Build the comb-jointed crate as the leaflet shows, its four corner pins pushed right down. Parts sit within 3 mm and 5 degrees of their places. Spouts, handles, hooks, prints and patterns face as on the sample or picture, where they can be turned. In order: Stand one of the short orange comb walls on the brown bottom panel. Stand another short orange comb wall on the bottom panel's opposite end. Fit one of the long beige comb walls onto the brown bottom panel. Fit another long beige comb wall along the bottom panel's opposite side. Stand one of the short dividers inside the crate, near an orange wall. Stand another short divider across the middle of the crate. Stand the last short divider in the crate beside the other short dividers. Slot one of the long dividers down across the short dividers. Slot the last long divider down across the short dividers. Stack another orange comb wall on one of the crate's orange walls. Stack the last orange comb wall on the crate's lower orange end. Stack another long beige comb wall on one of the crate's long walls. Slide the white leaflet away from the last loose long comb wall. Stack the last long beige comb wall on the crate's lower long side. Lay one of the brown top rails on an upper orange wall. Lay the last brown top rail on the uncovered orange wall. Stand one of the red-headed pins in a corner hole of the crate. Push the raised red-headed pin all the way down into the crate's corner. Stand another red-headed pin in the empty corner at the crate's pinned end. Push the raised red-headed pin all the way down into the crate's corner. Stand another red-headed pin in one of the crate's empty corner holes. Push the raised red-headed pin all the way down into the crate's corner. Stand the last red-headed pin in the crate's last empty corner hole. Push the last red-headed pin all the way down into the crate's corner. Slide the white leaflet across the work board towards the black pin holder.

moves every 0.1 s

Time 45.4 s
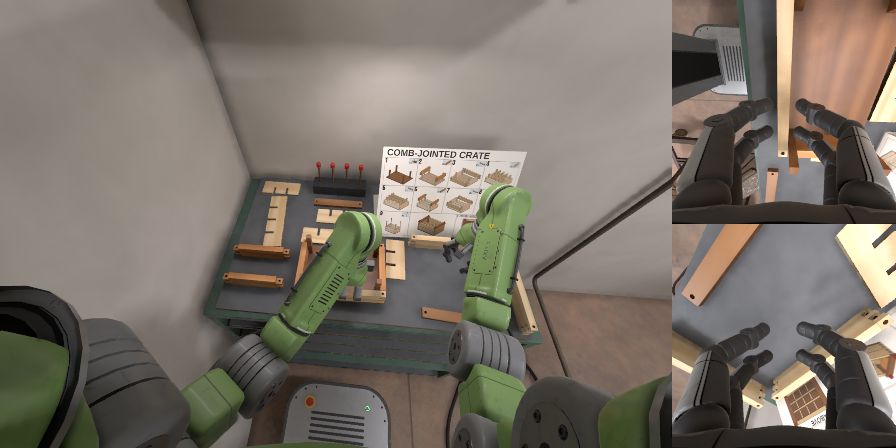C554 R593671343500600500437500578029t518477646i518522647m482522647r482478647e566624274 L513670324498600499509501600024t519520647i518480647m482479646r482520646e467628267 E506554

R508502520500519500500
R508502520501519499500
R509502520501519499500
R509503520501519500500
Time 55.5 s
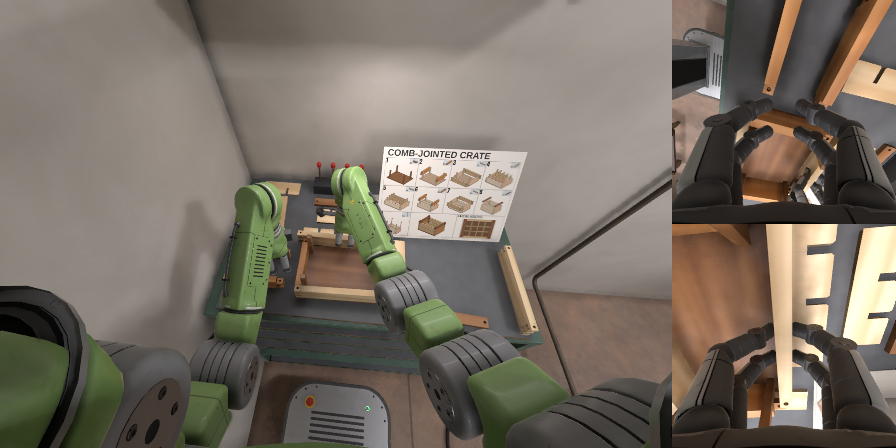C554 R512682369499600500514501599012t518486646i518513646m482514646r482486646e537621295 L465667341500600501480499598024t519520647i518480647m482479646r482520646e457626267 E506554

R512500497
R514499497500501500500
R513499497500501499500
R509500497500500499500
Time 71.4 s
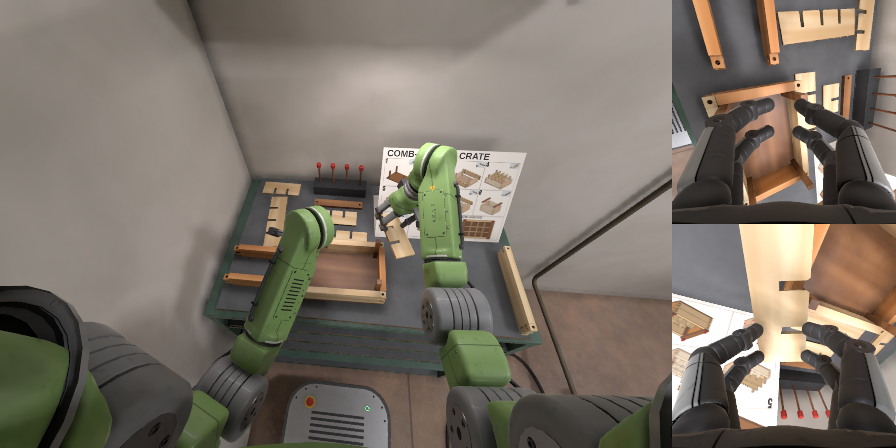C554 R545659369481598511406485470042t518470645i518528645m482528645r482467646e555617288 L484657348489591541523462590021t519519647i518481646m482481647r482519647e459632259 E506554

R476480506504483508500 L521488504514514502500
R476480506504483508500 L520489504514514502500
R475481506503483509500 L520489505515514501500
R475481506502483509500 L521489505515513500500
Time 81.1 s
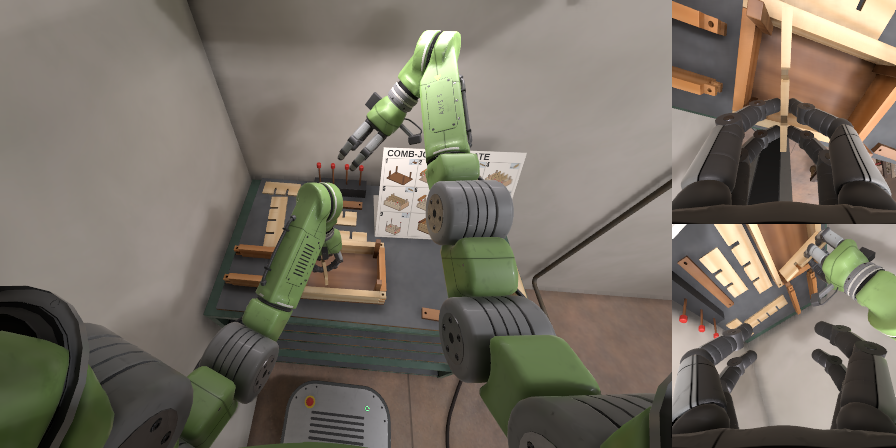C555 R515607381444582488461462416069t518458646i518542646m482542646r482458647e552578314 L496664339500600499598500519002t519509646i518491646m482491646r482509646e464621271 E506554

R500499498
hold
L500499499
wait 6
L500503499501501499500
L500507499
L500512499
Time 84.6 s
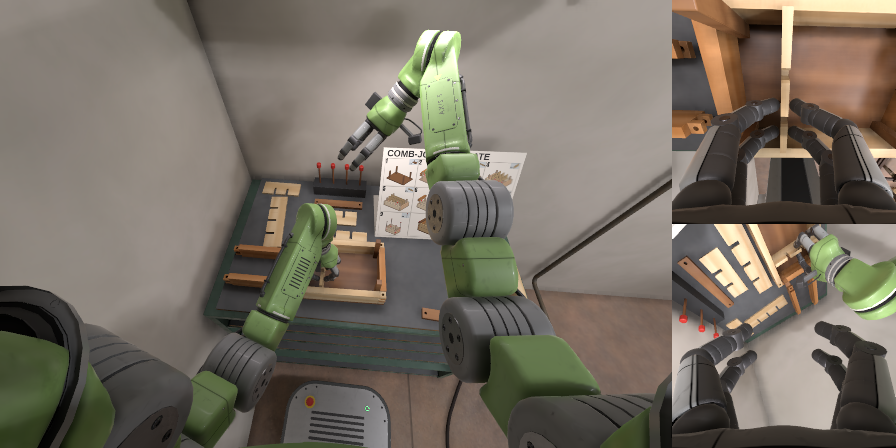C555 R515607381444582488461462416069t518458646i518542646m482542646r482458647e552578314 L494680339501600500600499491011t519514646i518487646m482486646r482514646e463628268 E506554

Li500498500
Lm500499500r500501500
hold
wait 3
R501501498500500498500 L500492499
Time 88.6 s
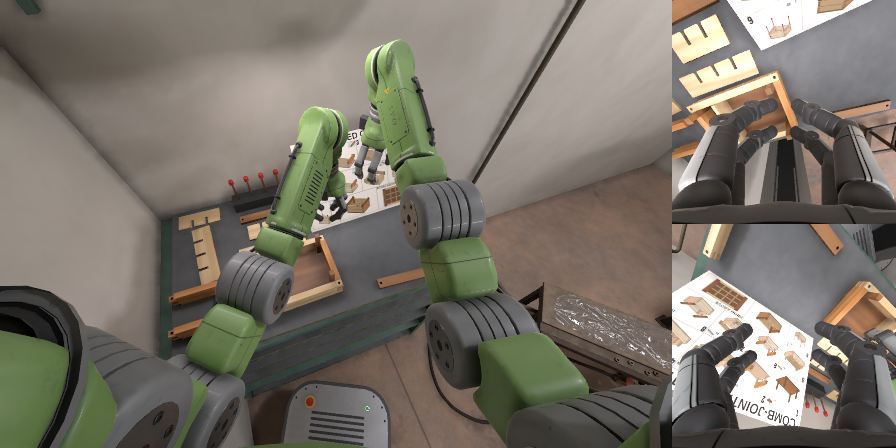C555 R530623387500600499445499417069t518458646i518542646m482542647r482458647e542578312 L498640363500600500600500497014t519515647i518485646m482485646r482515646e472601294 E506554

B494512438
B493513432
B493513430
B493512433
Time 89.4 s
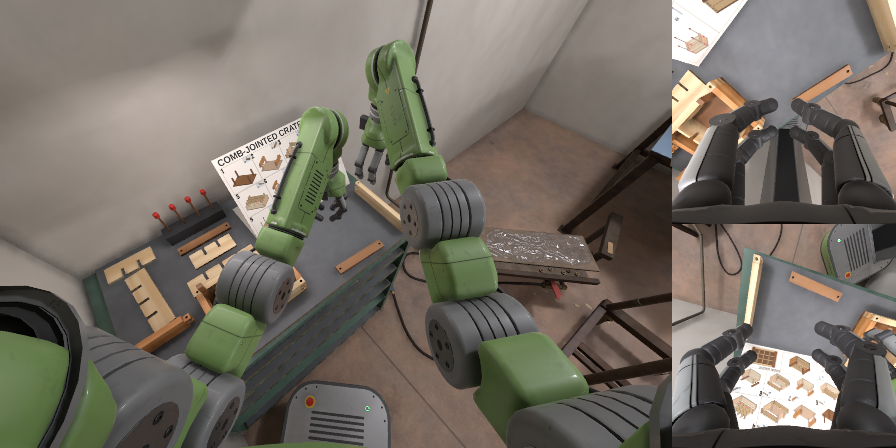C554 R530623387500600500445500417069t518458646i518542646m482542647r482458647e542578313 L498640364499600500600501497014t519515647i518485646m482485646r482515646e472601295 E506554

hold
hold
hold
hold
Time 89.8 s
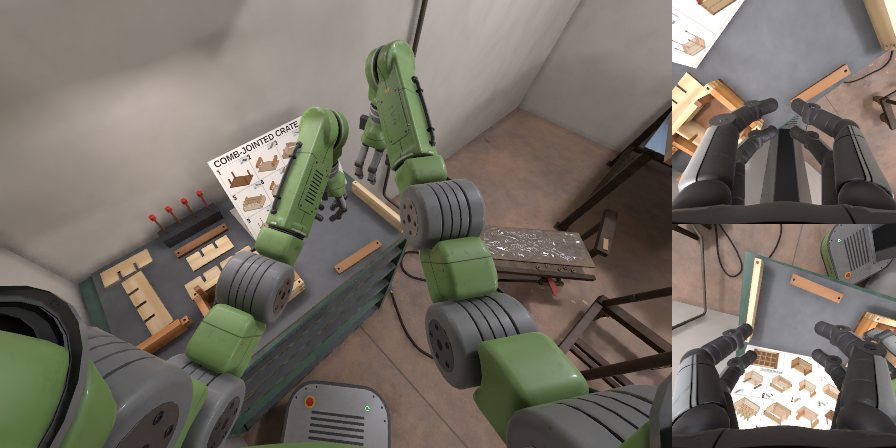C555 R530623387500600499445500417069t518458646i518542646m482542647r482458647e542578312 L498640363500600500600500497014t519515647i518485646m482485646r482515646e472601294 E506554

hold
R500499497 L500500498
R500503498e500504502 L500504498e501504503
R500510499e500510502 L500510499e501510503
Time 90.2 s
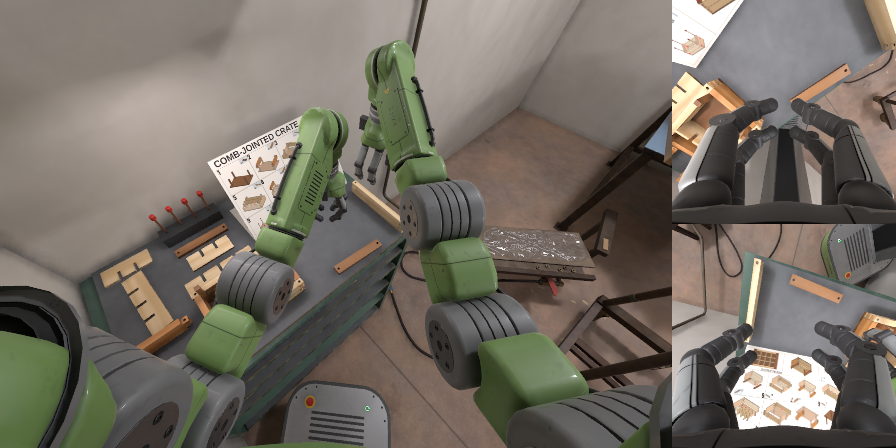C554 R530623387500600500445500417069t518458646i518542646m482542647r482458647e542578313 L498641364500600500600500497014t519515647i518485646m482485646r482515646e472602295 E506554

R500517499e500516502 L500516499e501517502
R501521499e500521502 L500521500e500521502
R501526498e500525501 L500526499e500525502
R500526498e500526501 L500526498e500526502
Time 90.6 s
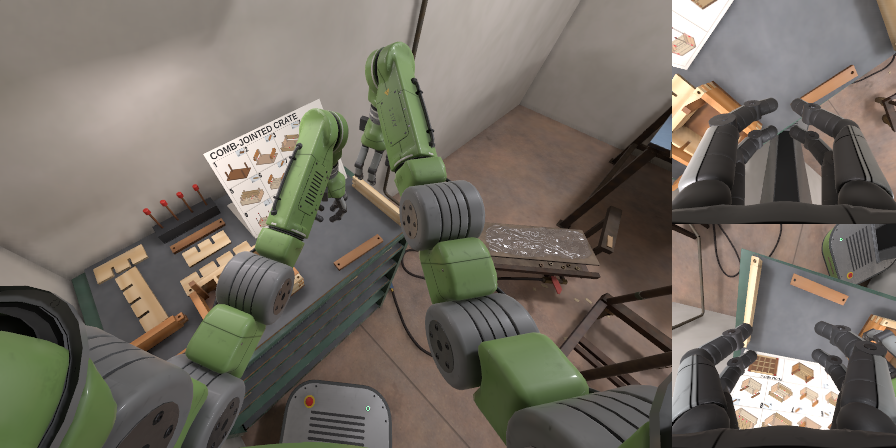C555 R530624387500600499445500417069t518458646i518542646m482542647r482458647e542579312 L498642364500600500600500497014t519515647i518485646m482485646r482515646e472602294 E506554

R500524498e500525502 L500524498e500525502
R500521498e500522502 L500522498e501523502
R500521498e500521502 L500521498e501522502
R500520498e500521502 L500520499e501521502
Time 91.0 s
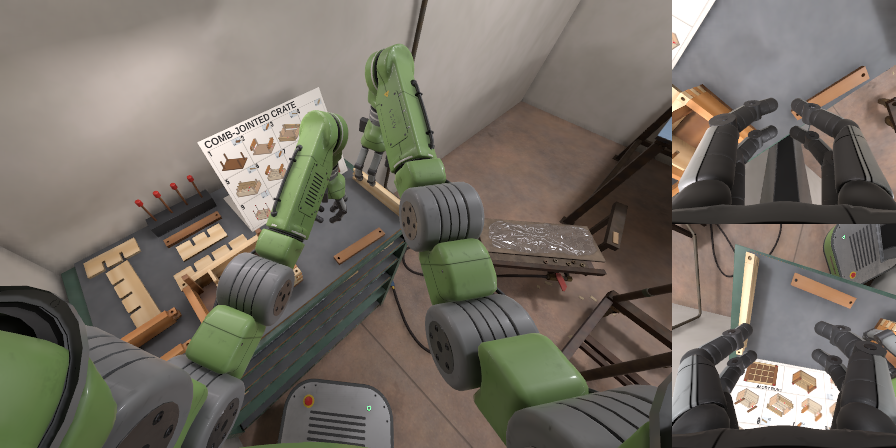C555 R530624387500600499445500417069t518458646i518542646m482542647r482458647e542580313 L498642364500600500600500497014t519515647i518485646m482485646r482515646e472604294 E506554

R500521498e500521502 L500521499e501521502
R500519499e500519502 L500519499e501520502
R500518499e500519502 L500518499e500520502
R500520498e500521502 L500520499e500521502
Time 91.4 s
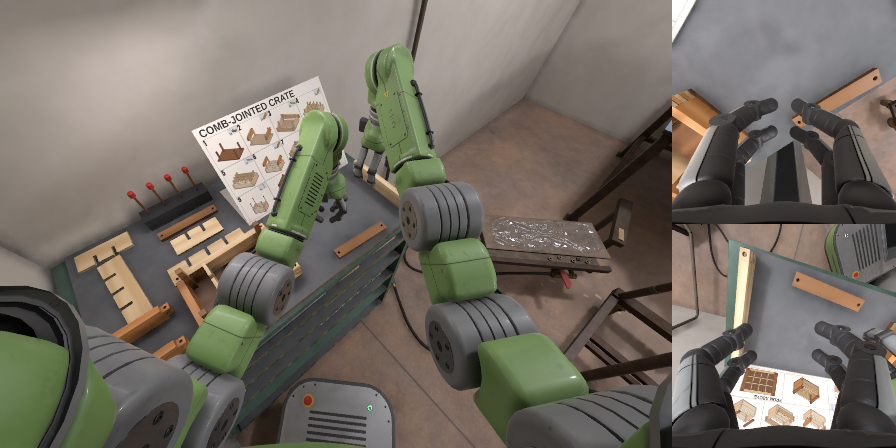C555 R530625387500600500445500417069t518458646i518542646m482542647r482458647e542580313 L498642364500600500600500497014t519515647i518485646m482485646r482515646e472604294 E506554

R501521498e500521501 L500521498e500521502
R501519498e500519502 L500520498e500520502
R500518498e500519502 L500518499e501519502
R500518498e500519502 L500518499e501519502
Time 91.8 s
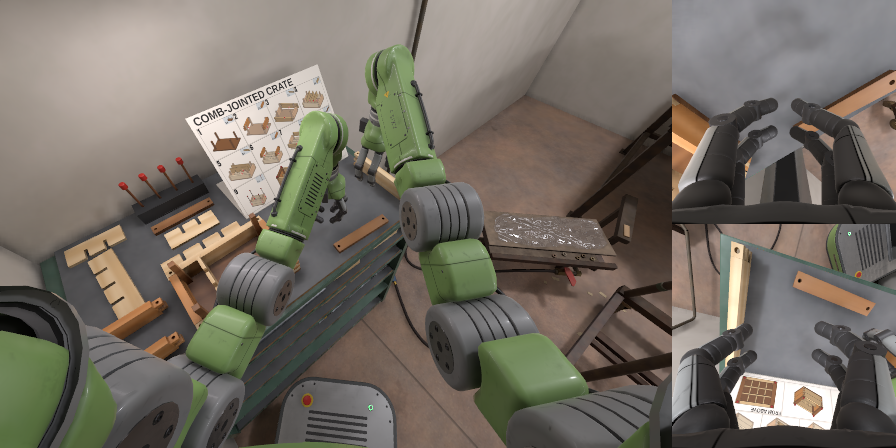C555 R530625387500600500445500417069t518458646i518542646m482542647r482458647e542579313 L498642364500600500600500497014t519515647i518485646m482485646r482515646e472603294 E506554

R500516499e500517502 L500515499e501517502
R500510499e500512503 L500510499e501514503
L500504499e501506502
Re500501502 Le501502502
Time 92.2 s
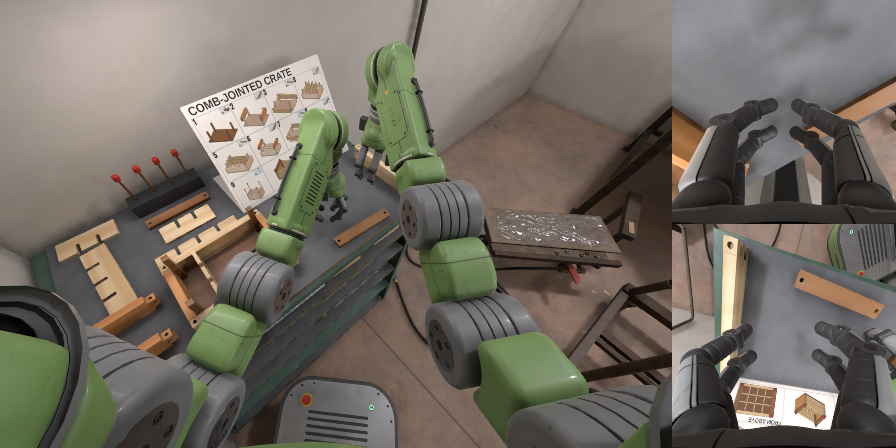C555 R530624387500600499445499417069t518458646i518542646m482542647r482458647e542579313 L498641364500600500600500497014t519515647i518485646m482485646r482515646e472602294 E506554

hold
hold
hold
E502499
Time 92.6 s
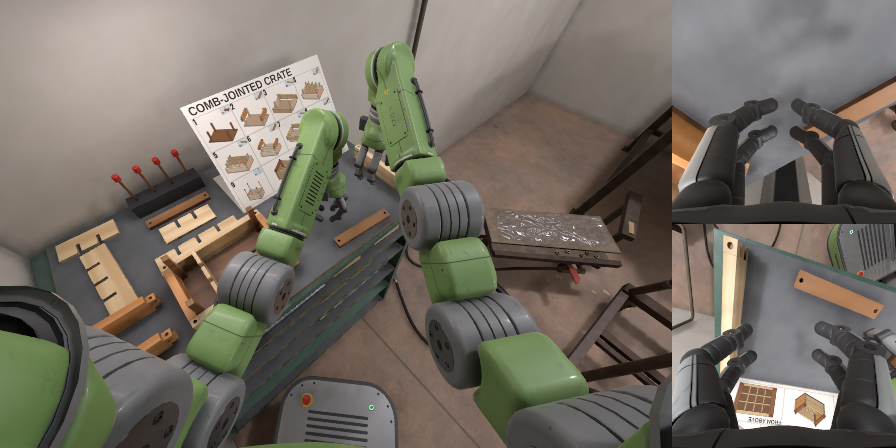C555 R530624387500600499445500417069t518458646i518542646m482542647r482458647e542579313 L498641364500600500600500497014t519515647i518485646m482485646r482515646e472602295 E506554

E518496
E546491
E581484
E610477
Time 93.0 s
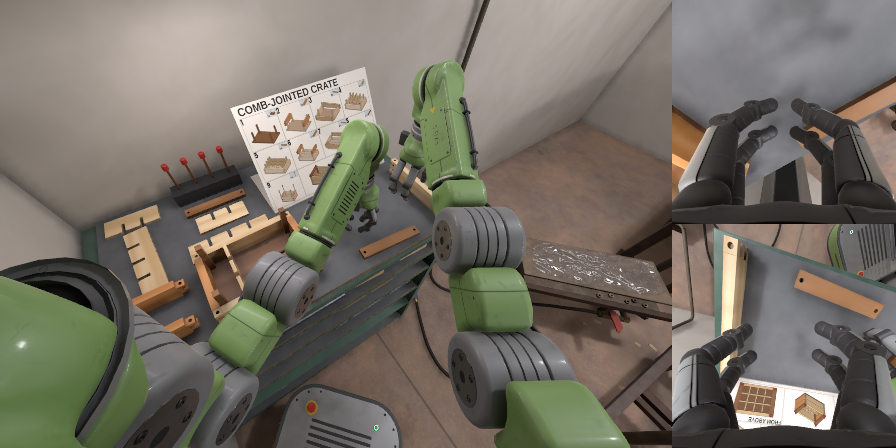C552 R561624378500600500429500430069t518458646i518542646m482542647r482458647e557579303 L525642361500600500597500477014t519515647i518485646m482485646r482515646e485603299 E518552

R500500498 E629473
E632473
E619476
E591481
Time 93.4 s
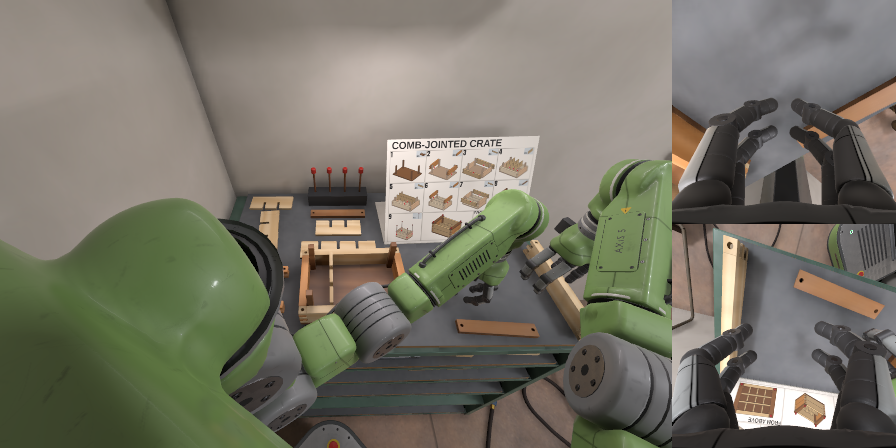C546 R626626327500600500403500476069t518458646i518542646m482542647r482458647e585581264 L587644331500600500572500430014t519515647i518485646m482485646r482515646e521605298 E548546

E555488
hold
hold
hold
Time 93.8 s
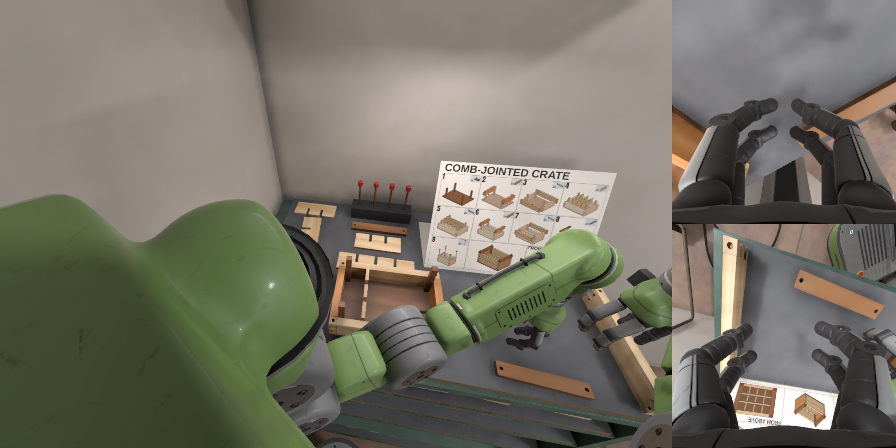C544 R638627309500600500401500489069t518458646i518542646m482542647r482458647e588582252 L599644318500600500562500421014t519515647i518485646m482485646r482515646e530605294 E556544

hold
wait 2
L497498502500498500500t500504500i500496501m500496501r500504501
L495497505500495500500t500506500i500494501m500494501r500506501
L493496509499491501500i500494500m500495500r500505500
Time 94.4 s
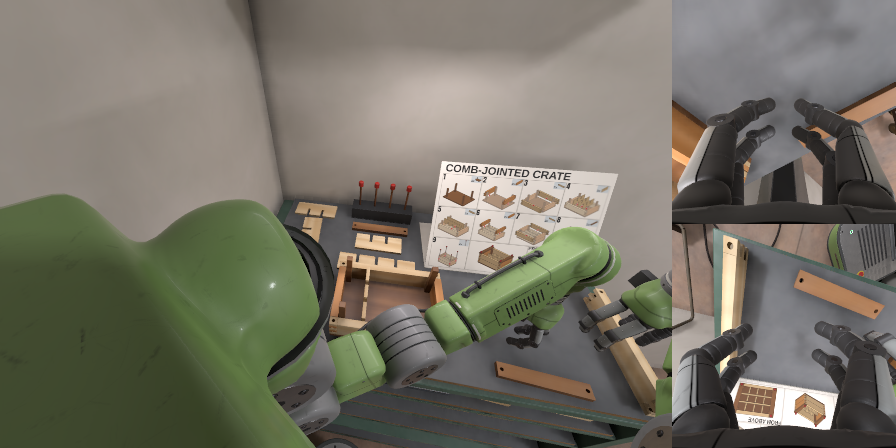C544 R638627308500600500401500490069t518458646i518542646m482542647r482458647e588582252 L598644320500600500565500424022t519520647i518481647m482481647r482519647e529605295 E556544

L491495513499488501500r500503500
L489493517498485501500
L488493520498482502500
L489492521498481502500
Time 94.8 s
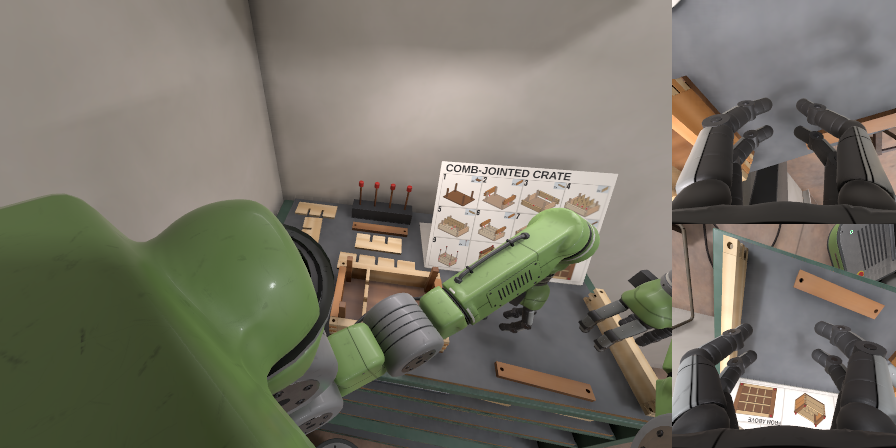C544 R638627308500600500401500490069t518458646i518542646m482542647r482458647e588582252 L594641327498600497581500441026t519521647i518479646m482479646r482521647e529603298 E556544

L490493520498482502500
L493492519498482501500
L495492519498481501500
L497493519498481501500
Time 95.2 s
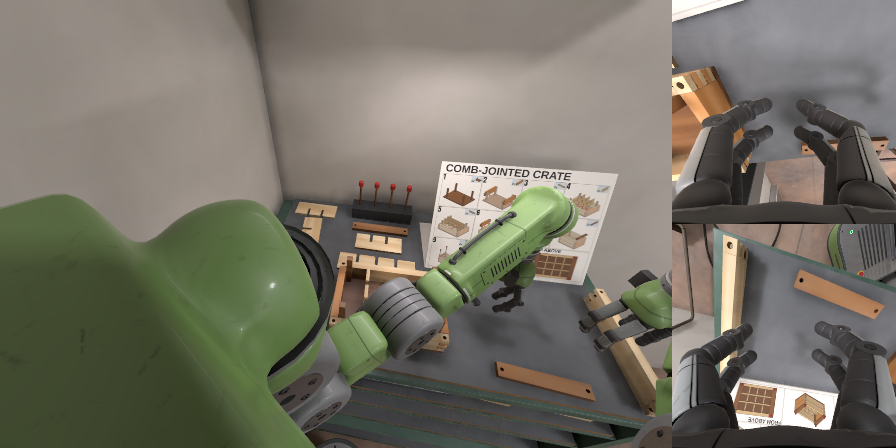C544 R638627308500600500401500490069t518458646i518542646m482542647r482458647e588582252 L592638336497600493594500466026t519521647i518479646m482479646r482521647e529600304 E556544

L498493518498482501500
L499492518498482501500
L500492518498481500500
L499492517498481500500
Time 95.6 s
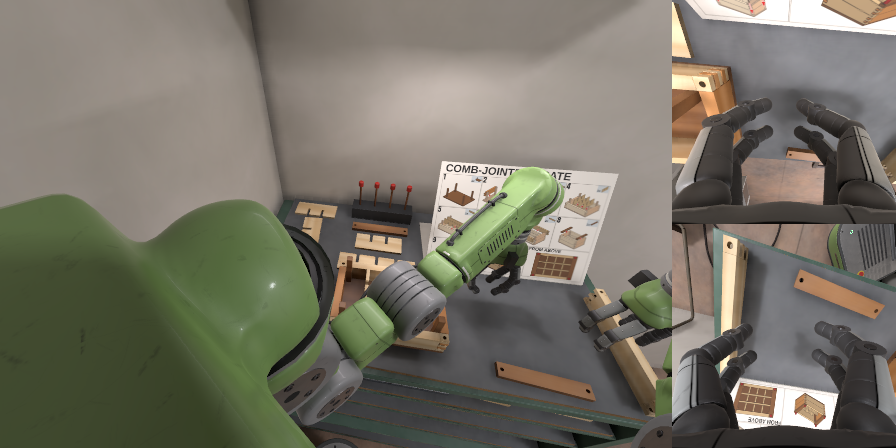C544 R638627308500600500401500490069t518458646i518542646m482542647r482458647e588582252 L592635344499599489600500493026t519521647i518479646m482479646r482521647e531596309 E556544

L497492517498482500500
L495492517498482500500
L493492517498482499500
L491493516498481499500
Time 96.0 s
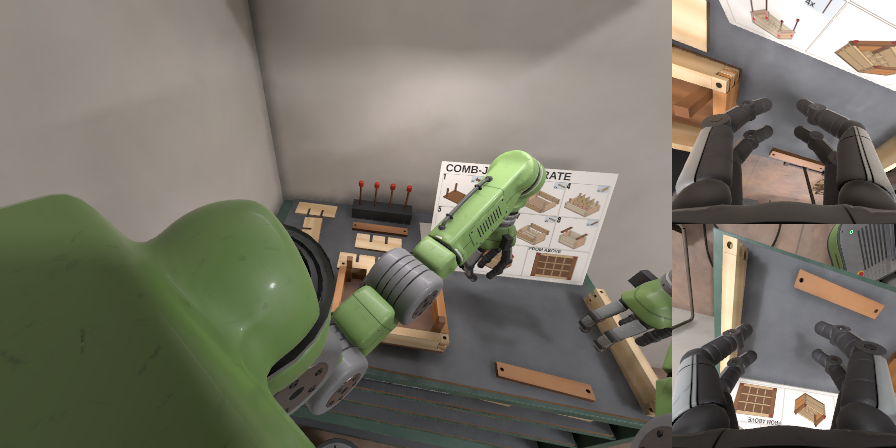C544 R638627308500600500401500490069t518458646i518542646m482542647r482458647e588582252 L590632352503599485598500519026t519521647i518479646m482479646r482521647e531594314 E556544

L489493515498481499500
L487492513498482499500
L485492512498482499500
L484492512498482499500
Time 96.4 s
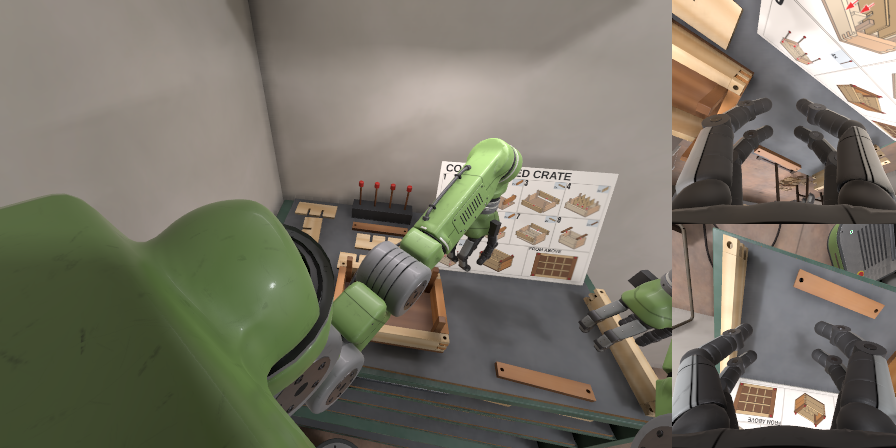C544 R638627308500600500401500490069t518458646i518542646m482542647r482458647e588582252 L585629358509598483589500546026t519521647i518479646m482479646r482521647e527593317 E556544

L483492512498481499500
L481493511498481499500
L480493511498482498500
L478493510498482498500
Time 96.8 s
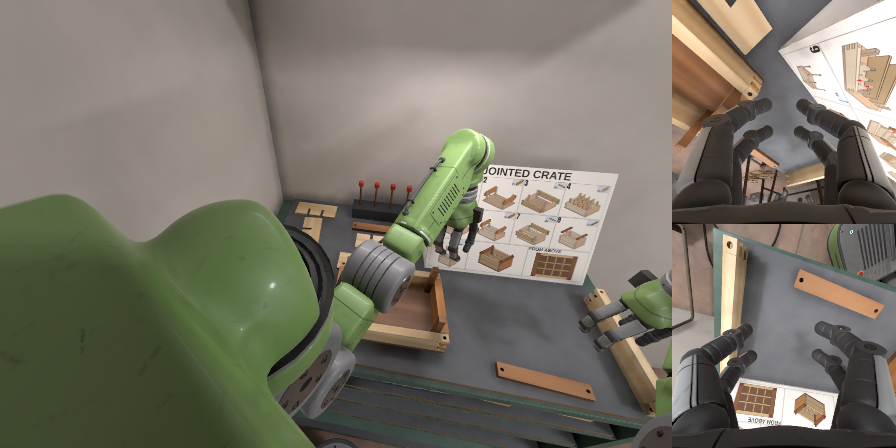C544 R638627308500600500401500490069t518458646i518542646m482542647r482458647e588582252 L577627363516597484573500568026t519521647i518479646m482479646r482521647e521593319 E556544

L474492510498482498500
L465495513499484499500
L457499518499486499500
L458507525499487499500
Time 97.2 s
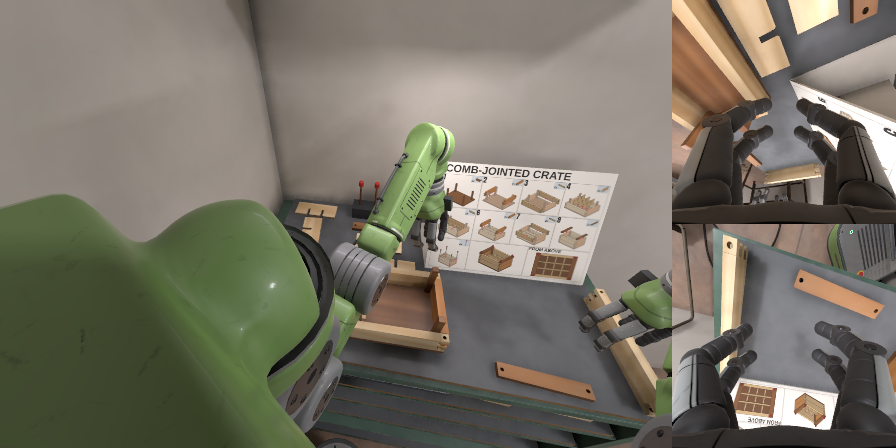C544 R638627308500600500401500489069t518458646i518542646m482542647r482458647e588582252 L562625371522597486556499583026t519521647i518479646m482479646r482521647e512594319 E556544

L466516531499486499500
L477524531499484499500
L489527529499482498500
L500528528500483498500
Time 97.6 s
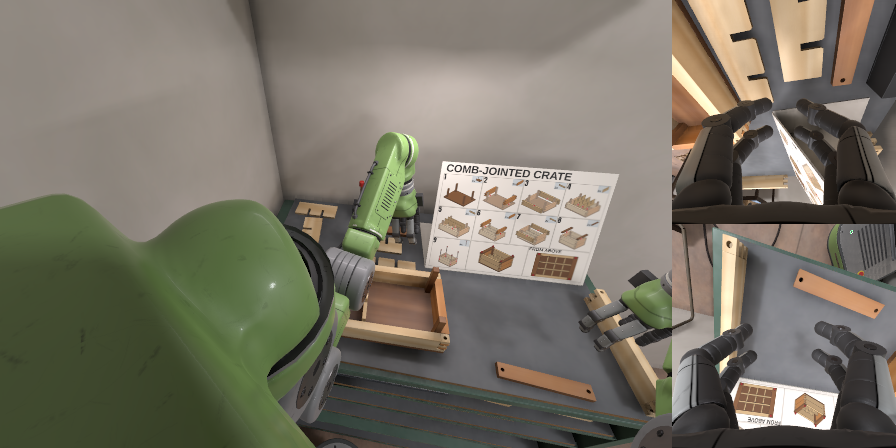C544 R638627308500600500401500489069t518458646i518542646m482542647r482458647e588582252 L555636384527596490534501594026t519521647i518479646m482479646r482521647e507604325 E556544

L508526526500484498500
L512520519500488498500
L513513510501492499500
L511505499
